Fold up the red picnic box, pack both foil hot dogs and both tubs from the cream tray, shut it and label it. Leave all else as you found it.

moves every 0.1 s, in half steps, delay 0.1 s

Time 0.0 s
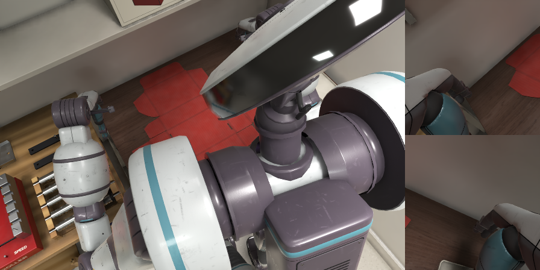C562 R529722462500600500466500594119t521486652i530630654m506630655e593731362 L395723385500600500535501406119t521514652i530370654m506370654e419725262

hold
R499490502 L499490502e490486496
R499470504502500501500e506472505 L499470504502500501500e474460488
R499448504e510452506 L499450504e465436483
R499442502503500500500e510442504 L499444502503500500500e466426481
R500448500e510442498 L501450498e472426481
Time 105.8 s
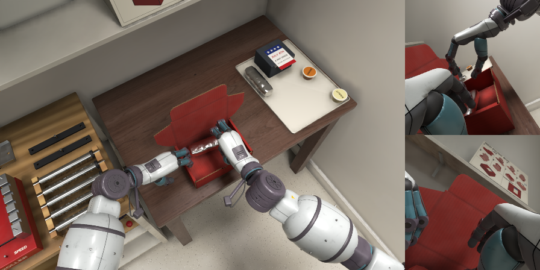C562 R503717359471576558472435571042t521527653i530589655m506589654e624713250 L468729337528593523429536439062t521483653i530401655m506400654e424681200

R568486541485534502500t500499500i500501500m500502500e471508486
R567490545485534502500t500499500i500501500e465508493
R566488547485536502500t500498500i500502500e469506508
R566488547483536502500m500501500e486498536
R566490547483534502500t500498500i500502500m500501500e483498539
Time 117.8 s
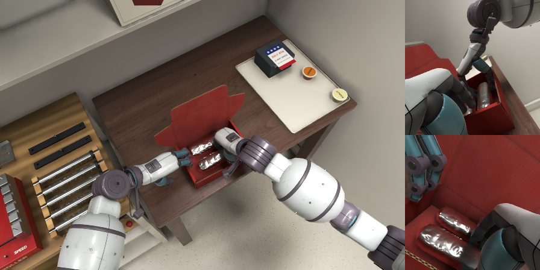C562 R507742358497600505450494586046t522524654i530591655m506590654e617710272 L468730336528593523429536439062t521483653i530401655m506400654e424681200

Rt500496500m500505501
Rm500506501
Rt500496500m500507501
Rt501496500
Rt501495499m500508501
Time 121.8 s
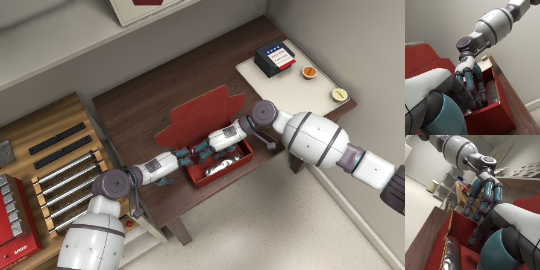C562 R494742353457589484416455470044t521526653i530590655m506590654e625691307 L468730337528593523429536439062t521483653i530401655m506400654e424681200

R493478512
R488458522
R491440516
R499436504
R503434497
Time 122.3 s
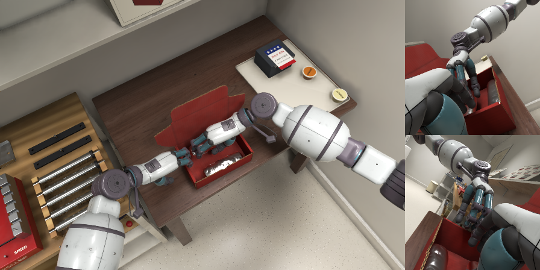C562 R492732355458589484416455470044t521526653i530590655m506590654e625689310 L467730337528593523429536439062t521483653i530401655m506400654e424681200

R503436495
R503460495
R501488498
hold
hold
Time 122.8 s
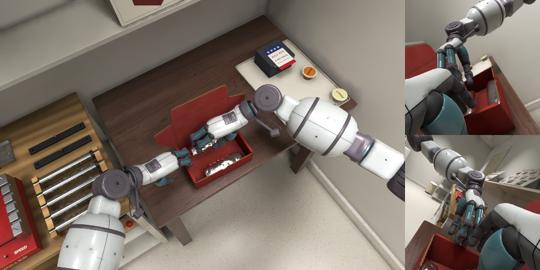C562 R493722355457589485416455470044t521526653i530590655m506590654e629686312 L468730336528593523429536439062t521483653i530401655m506400654e424681200

R537478508499512496500t500499500i500501500m500501500 L493472496
R574462516496526493500t500498500m500502500e593466494 L486446492502502499500t500501500i500499500m500499500
R597460530496534491500i500501500 L485430488506506493500
R598480537494534490500t500498500i500501500 L488438484507512488500t500502500i500499500m500499500
R596490542494532492500t500498500i500502500m500501500 L483440485511516482500t500502500i500498500m500498500
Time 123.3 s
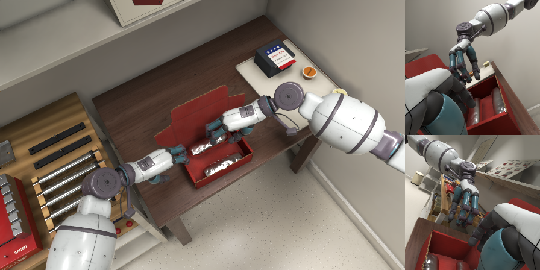C562 R508716359460591490410459487047t521524653i530592655m506592654e643680312 L465719335531592524429539442063t521484653i530400655m506400654e421678198

R591492547494532492500m500501500 L481440487514518479500m500499500
R593492548494534490500t500498500i500502500m500502500 L481442485514520477500t500503500i500497500m500498500
R593492546496534491500 L485446486514518479500m500498500e502500507
R593492546496532491500t500498500i500502500m500502500 L492464490508512486500
R592494550494532490500i500501500
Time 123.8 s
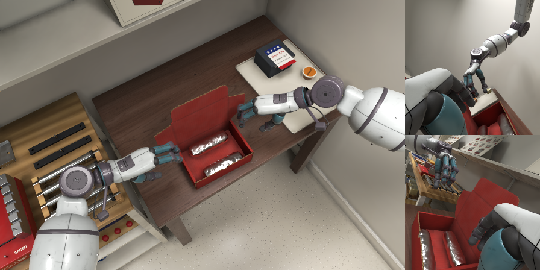C562 R533713372466594497407467517052t521522653i530594655m506594654e665668307 L462703331550581529430558459070t521487653i530397655m506397654e421679197

R588496557495532488500t500498500i500502500m500502500
R582496563497532489500i500501500
R574496572496532491500t500498500i500502500m500502500
R566500578494532490500
R560502586497534489500t500498500i500502500m500502500
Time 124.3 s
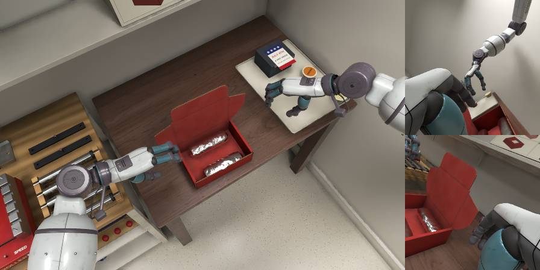C562 R555712389474597501414477546057t521520653i530597655m506597654e678655305 L462702331552581528430559460070t521487653i530397655m506397654e421678198

R554502591497534489500m500501500
R550502592497534489500t501498500i500502500m500502500
R549502594497534489500i500501500m500501500
R549502594497532489500t500498500i500502500m500502500
R552502593497532489500m500501500
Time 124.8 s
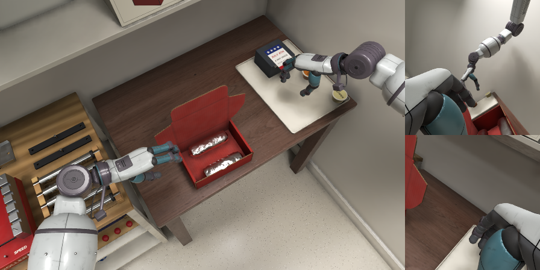C562 R570713413484599503430487571061t522517653i530599655m506599654e675653310 L462702331552581528430559460070t521487653i530397655m506397654e421678198

R550502592497534489500t500497500i500502500m500502500
R549504594497534489500t500498500m500501500
R550506592497534487500t500498500i500502500m500502500
R553512589497532487500
R558526578497532489500t500498500i500502500m500502500
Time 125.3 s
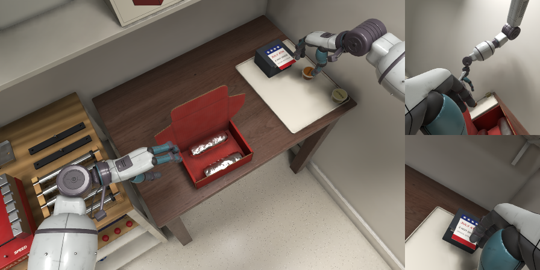C562 R585714437494600501454496589066t521515653i530601655m506601654e665656318 L462702331552581528430559460070t521487653i530397655m506397654e421678198

R558540561497532489500
R538532535498520491500
hold
hold
R497500497502500499500
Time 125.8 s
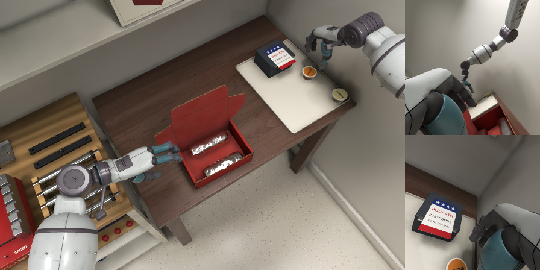C562 R595720448499600499470501595069t521513653i530603655m506603654e656658323 L462702331552581528430559460070t521487653i530397655m506397654e421678198

hold
R500502500
hold
hold
R499530502
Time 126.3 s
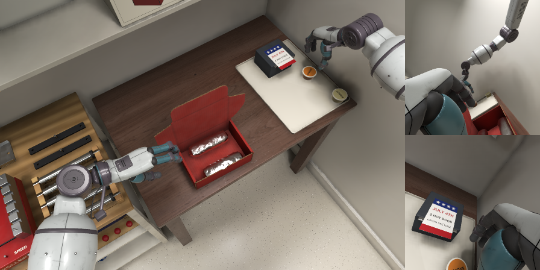C562 R595720448500600500470500595069t521513653i530603655m506603654e656658322 L462702331552581528430559460070t521487653i530397655m506397654e421678198

R500562506
R500578506
R500568506
R499558502
R500552500
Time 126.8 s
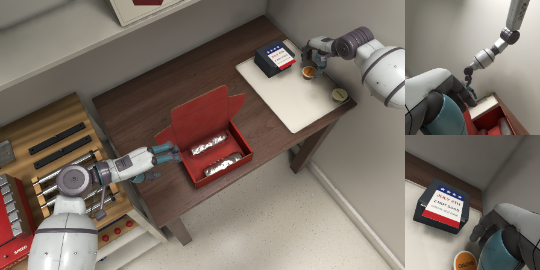C562 R595735449500600500470500595069t521513653i530603655m506603654e651663322 L462702331552581528430559460070t521487653i530397655m506397654e421678198

R500546500e485510502
R500542500
R501524502
R500510500
hold
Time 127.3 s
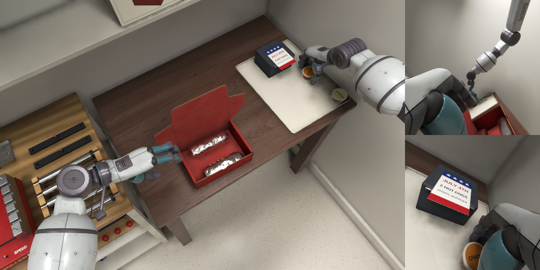C562 R595745449500600500470500595069t521513653i530603655m506603654e647666322 L462702331552581528430559460070t521487653i530397655m506397654e421678198

Rt500503500i500498500m500498500
Rt500506500i500495500m500495500
Rt500509500i500492500m500492500
Rt500511500i500490500m500490500
Rt500510500i500489500m500489500
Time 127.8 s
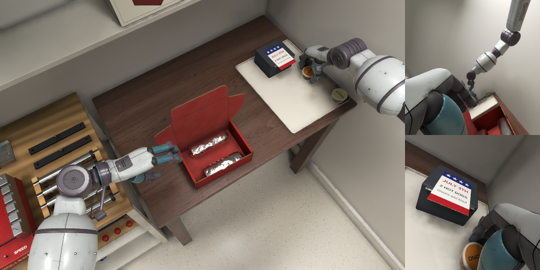C562 R595745449500600500470500595056t521520653i530596655m506596654e647666322 L462702331552581528430559460070t521487653i530397655m506397654e421678198

Rt500501500i500498500m500499500
Rt500505499i500498499m500500499
Rt501513498i500494499m500498499
R500496500t501514497i500492498m500496498
R500472500t501515497i499489498m500492498
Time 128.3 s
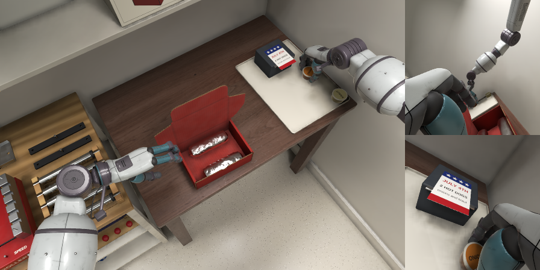C562 R595745449500600500470500595046t522526653i530591655m506593654e647666322 L462702331552581528430559460070t521487653i530397655m506397654e421679198

R500446500
R502432501
R501432498m501493499
R497424495
R494416490
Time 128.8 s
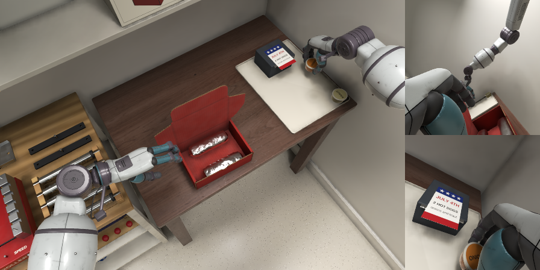C562 R595730449500600500470500595044t522526653i530590654m505592654e652662322 L462702331552581528430559460070t521487653i530397655m506397654e421678198

R480430468500494500500
R466452443498488499500
R453474427498478499500
R450484424499468502500
R448496422498462501500
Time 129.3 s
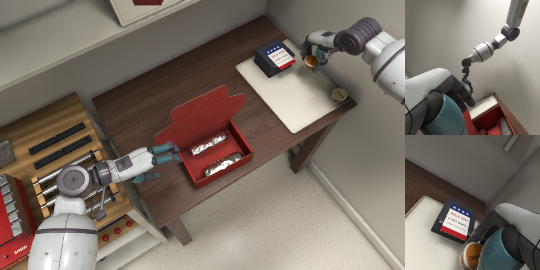C562 R587716437501600501459499591044t522526653i530590654m506592654e662657319 L462702331552581528430559460070t521487653i530397655m506397654e421679198

R450498423498462501500
R448496422498462501500e525482490
R448496422498462501500
R448496422498462501500
R450498423498462501500
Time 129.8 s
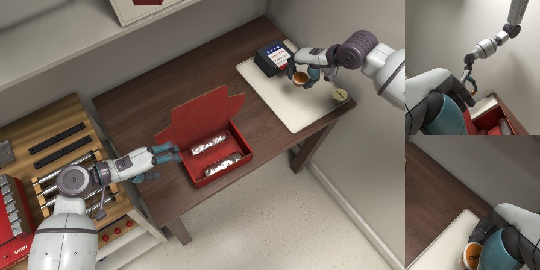C562 R573715416500600501431500572044t522526653i530590654m506592654e669653316 L462702331552581528430559460070t521487653i530397655m506397654e421678198

R448496422498462501500
R448496422498462501500
R448498422499462502500t499514498
R446498423499462502500
R443498427498462499500
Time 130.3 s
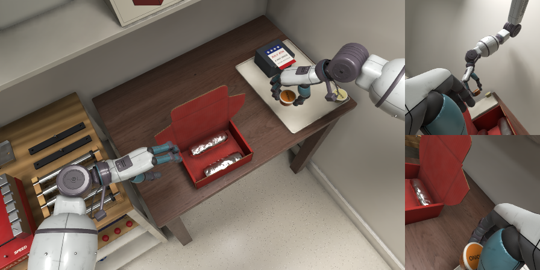C562 R560714395500600501410499545044t521526653i530590654m506592654e672652314 L462702331552581528430559460070t521487653i530397655m506397654e421678198

R438500432498462499500
R429504440498462501500
R424508444498462501500
R420508452498462499500
R416512457498462499500
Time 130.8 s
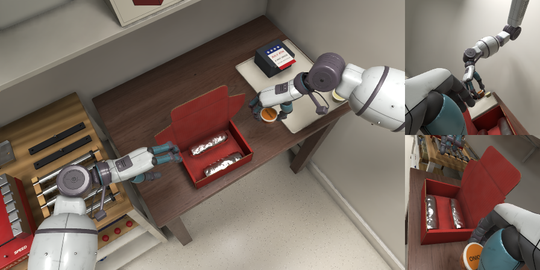C562 R542715378500600500401500511044t520526653i530589654m506592654e664657317 L462702331552581528430559460070t521487653i530397655m506397654e421678198

R416512459500462500500
R417512461500462500500t502515497
R417512461500462500500
R416512459498462499500
R416512459498464499500
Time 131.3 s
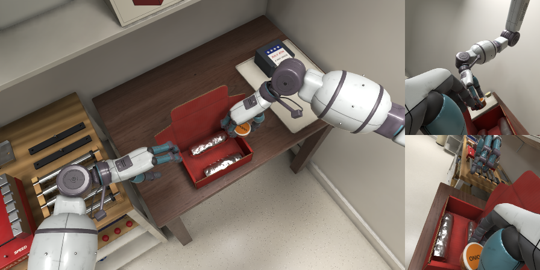C562 R520719367500600500403500476044t521526653i530589654m506592654e644667323 L462702331552581528430559460070t521487653i530397655m506397654e421678198

R421510462500466500500
R450506476500478500500
hold
hold
hold
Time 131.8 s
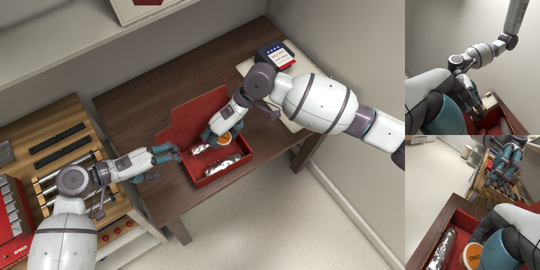C562 R506720361501600500410501457044t521526653i530589654m506592654e628671327 L462702331552581528430559460070t521487653i530397655m506397654e421678198

hold
hold
hold
R498502501
hold
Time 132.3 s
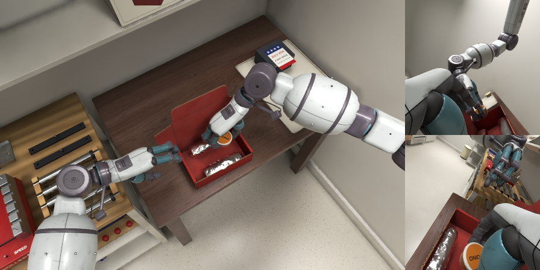C562 R507721361500600500410500457044t521526653i530589654m506592654e628671327 L462702331552581528430559460070t521487653i530397655m506397654e421678198

R500500500
hold
hold
R501530502
R503558505500498500500
R503570505
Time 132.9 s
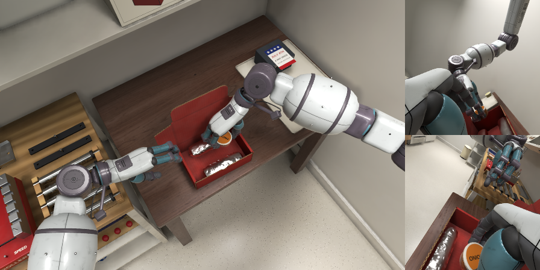C562 R507723362500600500409500457044t521526653i530589654m506592654e628672327 L462702331552581528430559460070t521487653i530397655m506397654e421678198

R502558507
R501546504
R500538500
R500532500
R500530500
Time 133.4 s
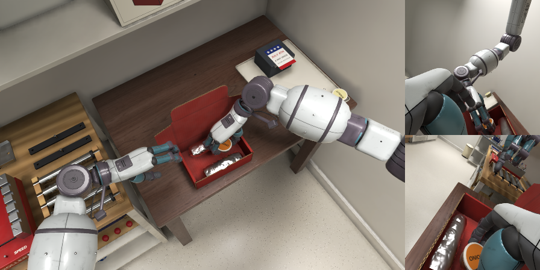C562 R507738362500600499410500457044t521526653i530589654m506592654e625676324 L462702331552581528430559460070t521487653i530397655m506397654e421678198

R500528500
R500526500t500511498i500493499m500495499
R499516502t500504500i500498500m500498500
Rt500499500i500501500m500501500
R500502500
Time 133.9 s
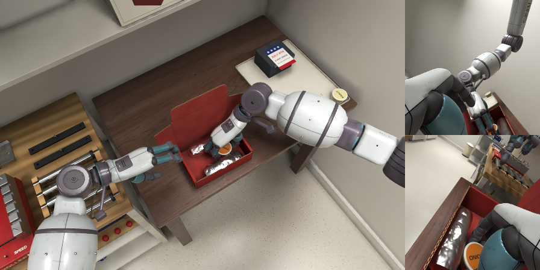C562 R507744362500600500410500457045t522526653i530590654m505591654e624678322 L462702331552581528430559460070t521487653i530397655m506397654e421678198

R500502500t500499500i500501500m500501500
Ri500501500m500501500
Rt500497500i500503500m500503500
Rt500495500i500506500m500505500
hold
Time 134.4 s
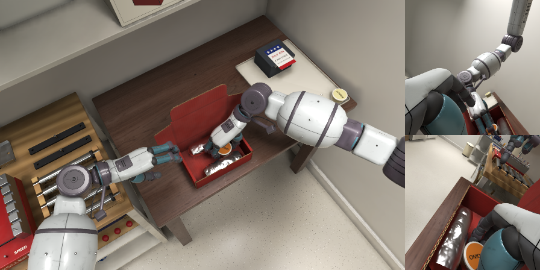C562 R507745363500600500410500457049t522523653i530592654m505594654e624678322 L462702331552581528430559460070t521487653i530397655m506397654e421678198

Rt500496500
hold
Rt500497500
R500498500
R500482500
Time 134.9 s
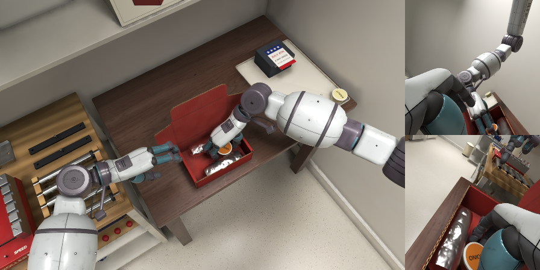C562 R507744362500600500410500457059t522519653i530597654m505598654e624678322 L462702331552581528430559460070t521487653i530397655m506397654e421678198

R502464501
R502448501
R502440501501502502500i500501500
R516428502505512505500
R534422505510524509500m500501500e578472496
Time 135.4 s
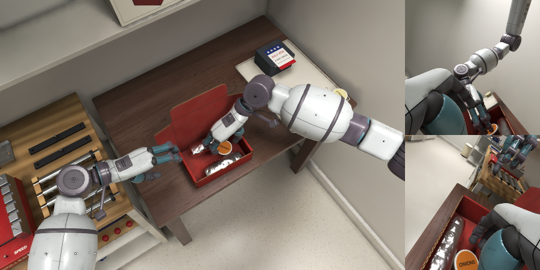C562 R508732363499600501409500458060t521517653i530598654m505598654e627675324 L462702331552581528430559460070t521487653i530397655m506397654e421678198

R551426510513532512500
R562436515513534512500i500501500
R573454522511532513500
R580470528511532513500m500501500
R585486531509532513500
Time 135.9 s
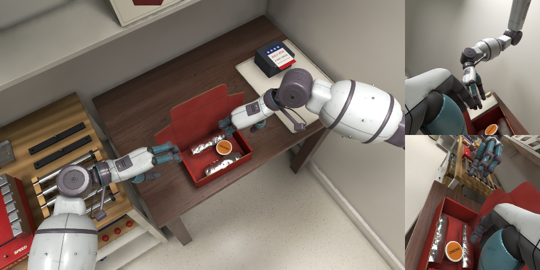C562 R523716367491599514401494485061t522517653i530599654m505599655e651667319 L462702331552581528430559460070t521487653i530397655m506397654e421679198

R584490533508534515500t500499500i500501500
R586494535508534515500
R586496535507534514500t500499500
R586496535505534514500
R583498537503534513500t500499500i500501500m500501500
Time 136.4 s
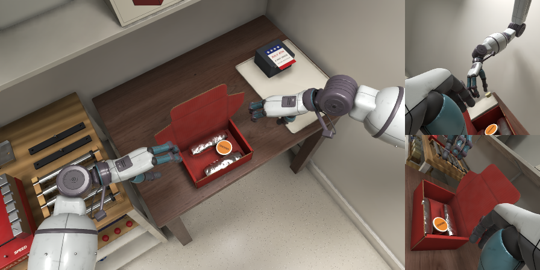C562 R545713377485596524403481516063t521516653i530599654m505599654e674657308 L462702331552581528430559460070t521487653i530397655m506397654e421679198

R582500541501534513500
R582500543499534512500t500499500e542488451
R582502543497536510500
R581504545495536509500t500499500i500501500m500501500
R581504546494536507500
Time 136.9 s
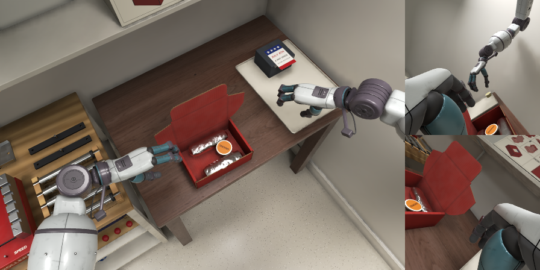C562 R566712388483594528416471545064t521516653i530600654m505600654e687651296 L462702331552581528430559460070t521487653i530397655m506397654e421679198

R581502546492536506500t500499500
R579504546488536505500
R578506548487536503500t500499500i500501500m501501500
R578504548487536501500
R578504548488534499500t500499500i500501500m500501500
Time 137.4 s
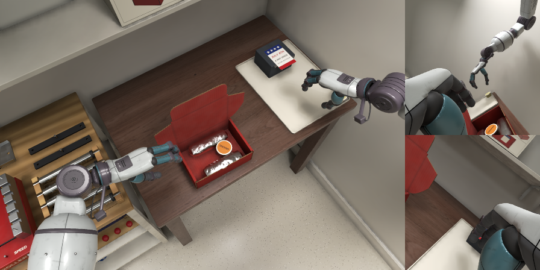C562 R588713400486596524436473572067t521515653i530601654m506602654e690655286 L462702331552581528430559460070t521487653i530397655m506397654e421679198

R578502548486534498500
R578504548484534498500t500499500i500501500m500501500
R578508548485536496500
R576514549485536494500t500499500i500501500m500501500
R571528546486534492500
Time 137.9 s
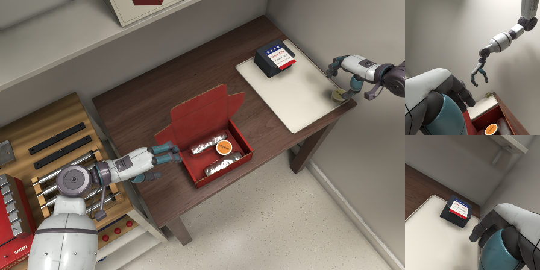C562 R609714412492599514462484591069t521514653i530602654m506603654e688658286 L462702331552581528430559460070t521487653i530397655m506397654e421679198

R562538539486530492500
R537530522491520494500
hold
hold
R498500499
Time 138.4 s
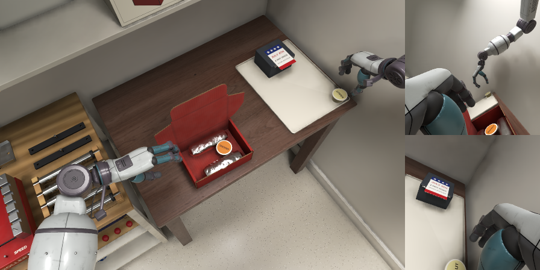C562 R620720419498600507479493597069t521513653i530603654m506603654e684661290 L462702331552581528430559460070t521487653i530397655m506397654e421679198

R498506501
R498532506496500499500
R499560510494500498500
R499570510494500498500
R498564508496500499500
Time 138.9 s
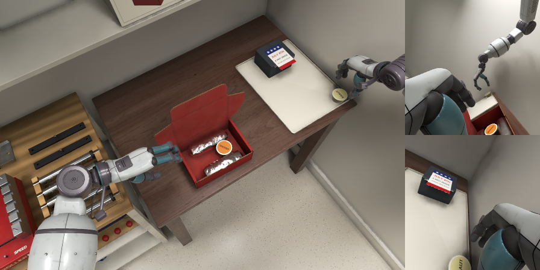C562 R620728420499600504479496598069t521513653i530603654m506603654e681664291 L462703331552581528430559460070t521487653i530397655m506397654e421679198

R499554504
R499548502
R499544502500500500500
R499540502
R500524500
